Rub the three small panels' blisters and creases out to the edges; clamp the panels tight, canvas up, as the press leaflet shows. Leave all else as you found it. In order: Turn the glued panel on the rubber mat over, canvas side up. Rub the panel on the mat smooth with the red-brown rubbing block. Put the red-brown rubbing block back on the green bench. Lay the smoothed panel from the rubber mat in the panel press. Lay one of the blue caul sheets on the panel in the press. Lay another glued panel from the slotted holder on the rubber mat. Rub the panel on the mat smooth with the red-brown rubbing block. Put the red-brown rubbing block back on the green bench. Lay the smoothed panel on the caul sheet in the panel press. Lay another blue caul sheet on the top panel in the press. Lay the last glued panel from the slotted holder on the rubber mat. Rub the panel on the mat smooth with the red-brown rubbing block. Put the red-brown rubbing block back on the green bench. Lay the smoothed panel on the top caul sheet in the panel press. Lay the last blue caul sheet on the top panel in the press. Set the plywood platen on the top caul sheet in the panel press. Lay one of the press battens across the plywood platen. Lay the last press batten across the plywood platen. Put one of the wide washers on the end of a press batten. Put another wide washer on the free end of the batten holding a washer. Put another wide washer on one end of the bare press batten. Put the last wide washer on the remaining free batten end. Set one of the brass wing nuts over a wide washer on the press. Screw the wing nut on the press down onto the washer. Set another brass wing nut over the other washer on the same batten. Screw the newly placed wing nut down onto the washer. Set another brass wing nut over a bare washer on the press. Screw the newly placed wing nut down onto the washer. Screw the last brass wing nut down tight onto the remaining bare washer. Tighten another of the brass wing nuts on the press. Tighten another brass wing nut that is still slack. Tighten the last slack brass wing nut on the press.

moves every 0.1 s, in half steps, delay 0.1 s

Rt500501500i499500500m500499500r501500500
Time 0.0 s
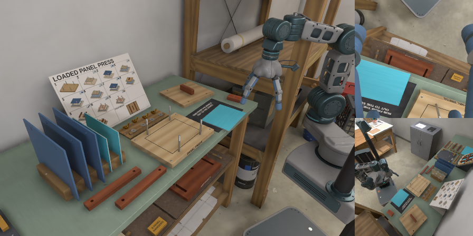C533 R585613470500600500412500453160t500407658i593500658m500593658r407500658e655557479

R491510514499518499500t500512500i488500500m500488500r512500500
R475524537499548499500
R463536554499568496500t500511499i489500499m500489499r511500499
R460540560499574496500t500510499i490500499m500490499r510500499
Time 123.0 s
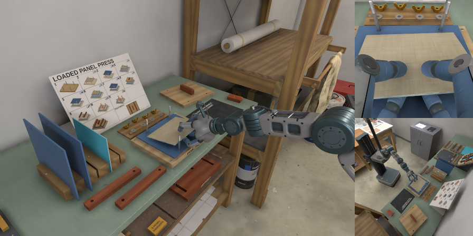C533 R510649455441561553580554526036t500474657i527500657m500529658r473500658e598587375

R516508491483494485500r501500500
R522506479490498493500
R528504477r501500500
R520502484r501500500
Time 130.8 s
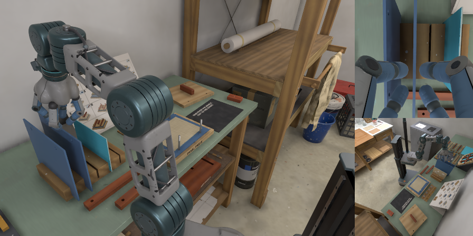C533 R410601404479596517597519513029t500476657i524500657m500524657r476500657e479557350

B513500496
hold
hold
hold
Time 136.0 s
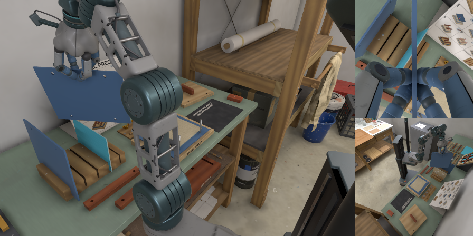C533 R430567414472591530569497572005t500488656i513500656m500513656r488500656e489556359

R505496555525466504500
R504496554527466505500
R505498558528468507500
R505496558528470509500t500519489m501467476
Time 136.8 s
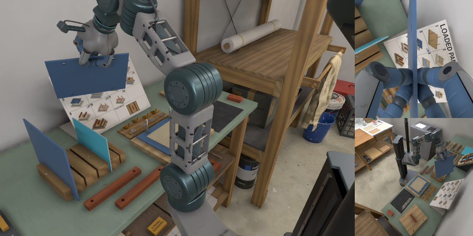C533 R430567439447572544533469589005t500488656i513500656m500513656r488500656e512556369

R505498564530476521500m501467475e544500508
R505500564532478522500m501467475
R505500564532480525500m501467475
R505506561530482526500m501467475
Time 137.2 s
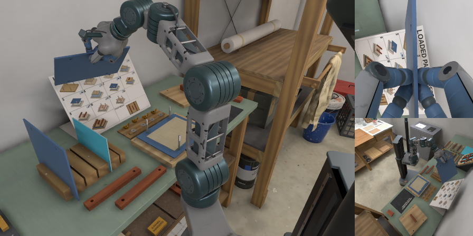C533 R431566452430553548523454586005t500488656i513500656m500513656r488500656e520556371

R504516560527486526500m502467475
R504526557526488525500m502467475
R504532554526490525500m502467475
R504540554527492526500m502467475
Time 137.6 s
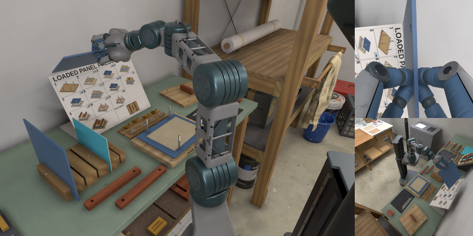C533 R431570465418531548524442578005t500488656i513500656m500513656r488500656e523556377

R504544551526494528500t501518489m502467475
R504550551525496526500m502467475
R503554552526496528500m502467475r532501476
R501560554527496529500m502466475
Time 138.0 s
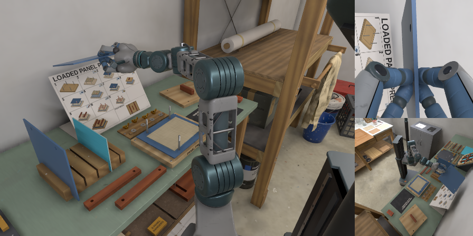C533 R431579475412506547532434568005t500488655i513500656m500513656r488500656e522559390

R503558552526498528500t501518490m502466475
R505536534516502520500t501518490i466501475m502466475
R502510511t501518490i466501475m502466475
R500496497503500503500t501518490i466501475m502466475r532501476
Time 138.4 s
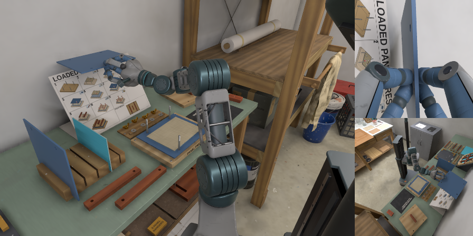C533 R432589485412487546542431559005t500488656i513500656m500513657r488500656e520566405

Ri466501474m502466474
R500500500501500501500i466501474m502466474
R499498499i466501474m502466474r532501475
Ri466501474m502466474r532501475
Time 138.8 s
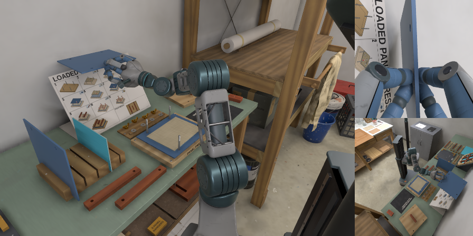C533 R432588484413485546543431559005t500488656i513500657m500513657r488500656e520567405

R501498501i466501474m502466474r532501475 B498500501
Rt501518490i466501474m502466474r532501476 B491500502
Rt501518490i466501474m502466474r532501476 B481500503
Rt501518490i466501474m502466474r532501476 B471500504
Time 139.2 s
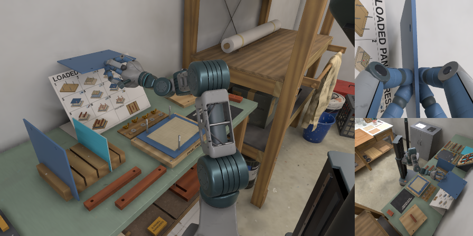C533 R433589483412486546542431559005t500488656i513500657m500513657r488500656e524567404

Rt501517490i466501474m502466474r532501476 B462500505
Rt501517490i466501474m502466474r532501476 B455500506
Rt501517490i466501474m503466474r532501476 B448500507
Rt501517490i466501474m503466474r532501476 B442500507
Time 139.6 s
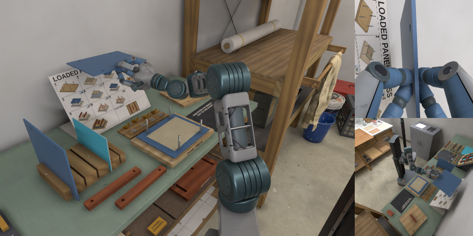C533 R448588477412485545542431559005t500488656i513500657m500513657r488500656e541567399

Rt501517490i466501474m503466474r532501476 B437499508
Rt501517490i466501474m503466474r532501476 B434499509
Rt501517490i466501474m503466474r532501476 B433499508
Rt501517490i466501474m503466474r532501476 B433500506
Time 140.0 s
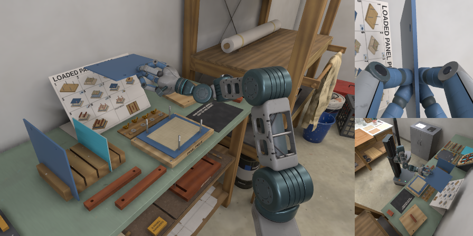C533 R472588467411485542540431561005t500488656i513500657m500513657r488500656e567567391

Rt501517490i465501474m503466474r532501476 B434500507
Rt501517490i465501473m503466473r531501476 B438500508
Rt501517490i465501473m503466473r531501476 B442499508
Rt501517490i466501473m503466473r531501476 B448500507
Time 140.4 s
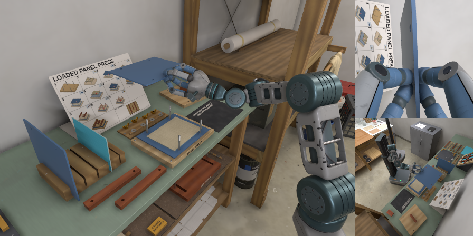C533 R497588458410485540539431561005t500488656i513500657m500513657r488500656e593567385

Rt501517490i466501473m503466473r531501476 B455500505
Rt501517491i466501474m503466474r531501477 B463500504
Rt501517490i465501473m503466473r531501476 B471500504
Rt501517490i465501473m503466473r531501476 B481500502
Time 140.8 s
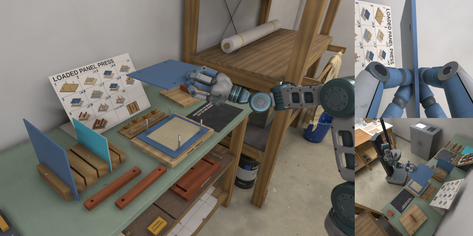C533 R513588453409485539538431562005t500488656i513500657m500513656r488500656e608567381

Rt501517491i465501473m503466474r531501477 B491500501
Rt501517490i465501473m503466473r531501476
Rt501517490i465501473m503466473r531501476
Rt501517491i465501473m503466474r531501477
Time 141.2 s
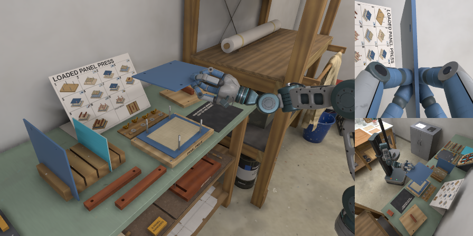C533 R515588452409485539537431562005t500488656i513500657m500513656r488500656e610567380

Rt501517491i465501473m503466473r531501477
Rt501517491i465501473m503465473r531501477
Rt501517491i465501473m503465473r531501477
Rt501517491i465501473m503465473r531501477
Rt501517490i465501472m503465473r531501477
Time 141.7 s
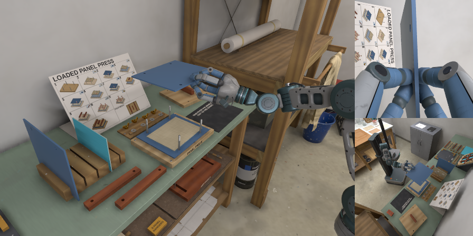C533 R515588452409485539537431562005t500488656i513500657m500513656r488500656e610567380

Rt501517490i465501472m503465473r531501477
Rt501517491i465501473m503465473r531501477
R500512500t501516491i465501473m503465473r531501477
R503552500t501516491i465501473m503465473r531501477
R504592502t501517491i465501472m503465473r531501477
R504608502t501516491i464501472m503465473r531501477
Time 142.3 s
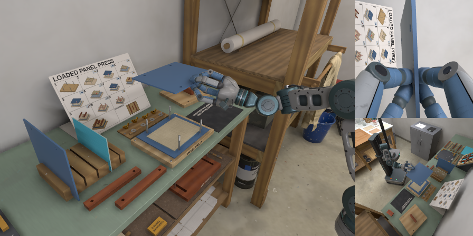C533 R516595452409485539537431562005t500488656i513500657m500513657r488500656e609571386

R504608502t501516491i465501473m503465473r531501478
R504608502t501516491i465501473m503465473r531501478
R503608503501500501500t501516491i465501473m503465473r531501478
R501604501t501516490i465501472m503465472r531501477
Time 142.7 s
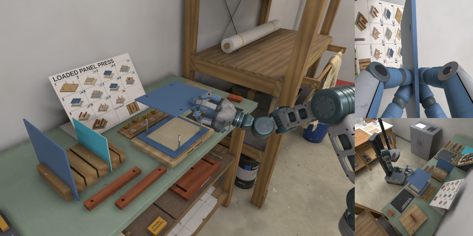C533 R517619452409485539538431562005t500488656i513500657m500513657r488500656e607586398

R501588499t501516491i464501472m503465473r531501478e500580530
R501550499t501516491i465501473m503465473r531501478
R504514499t501516491i465501473m503465473r531501478
Rt501516491i465501472m503465472r531501477
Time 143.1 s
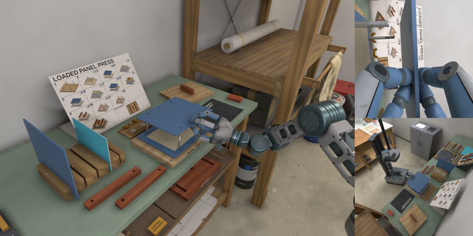C533 R517634453409485539538431562005t500488656i513500657m500513656r488500656e607596402

Rt501516491i465501472m503465472r530501477
Rt501516491i465501472m503465472r530501477
R494508497503500500500t501516491i465501472m503465472r530501477
R487522495504498499500t501516491i465501472m503465472r530501478
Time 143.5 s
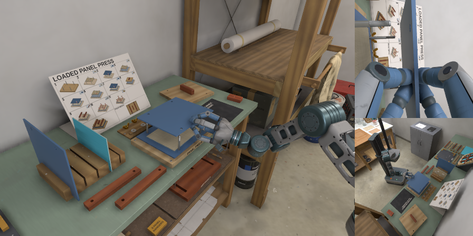C533 R517634452409485539538431562005t500488656i513500657m500513656r488500656e607597402

R487520495t501516491i465501472m503465472r530501478
R494510497t501516491i465501472m503465472r530501478
Rt501516491i465501472m503465472r530501478
Rt501516491i465501472m503465472r530501478
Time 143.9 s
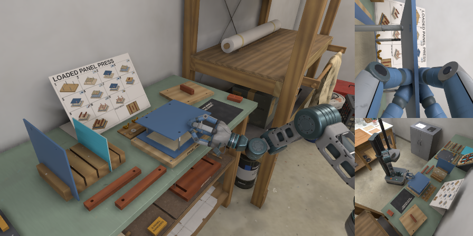C533 R515637452409485538537430561005t500488656i513500657m500513656r488500656e605599403

R500498500t501516491i465501472m503465472r530501478
Rt501516491i465501472m503465472r530501478
R501500499t501516491i465501472m503465472r530501478
R501502499t501516491i465501472m503465472r530501478
Rt501516492i465501472m503465472r530501479
Rt501516492i465501472m503465472r530501479
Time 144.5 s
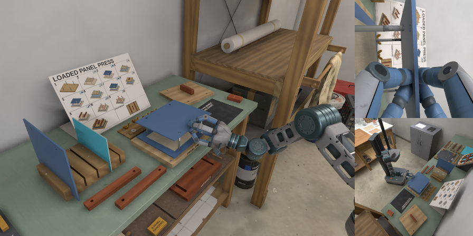C533 R515638452409486538537430561005t500488656i513500657m500513656r488500656e606600403

Rt501516492i464501472m503465472r530502479
Rt501516491i464501471m503465472r530502478
Rt501516491i464501472m503465472r530502478
R500502500t501516491i465501472m503465472r530502478
R500508500t501516492i465501472m503465472r530502479
R500510500t501516492i465501472m503465472r530502479
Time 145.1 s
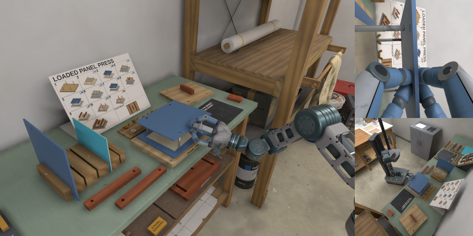C533 R515638452409486538537430561005t500488656i513500657m500513656r488500656e605600403

R500510500t501516492i464501472m503465472r530502479
R500510500t501516491i465501472m504465472r530502479e504512496
R500510500t501516491i465501472m504465472r530502479e506518497
R503510500t501516491i465501472m504464472r530502479e504514499
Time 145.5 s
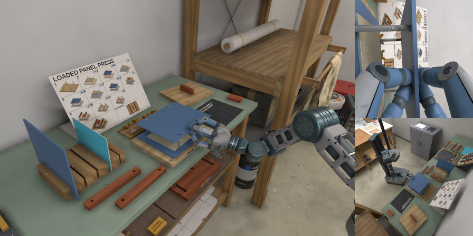C533 R515641452409486538536430561005t500488656i513500657m500513656r488500656e606603403

R500510500t501516492i465501472m504464472r530502479e501516501
R500510500t501515492i465501472m504464472r530502479e503512497
R500504500t501515492i464501472m504464472r530502479
Rt501516491i464501471m504464471r530502479
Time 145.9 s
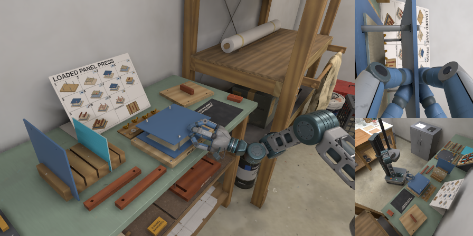C533 R515643452409486538536430561005t500488656i513500657m500513656r488500656e606605403

Rt501516491i464501471m504464471r530502479
Rt501516491i464501471m504464471r529502479
Rt501515491i464501471m504464471r529502479
Rt501508496i480501488m502480488r516501491
Rt500500501i501500500m500501500r500500501
